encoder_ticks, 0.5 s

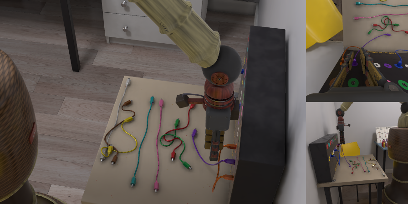R joints 7 34 28 75 0 41 -6, 696 -84 957, 3 0 -100, 2 100 0, 24. Torso joints 324. Camera 603 -798 1878, -5 68 -73, 100 7 -1
2131,2431,2364,2902,2052,2518,1975,24,324

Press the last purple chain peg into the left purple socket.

2033,2398,2422,2977,2065,2428,1608,24,324
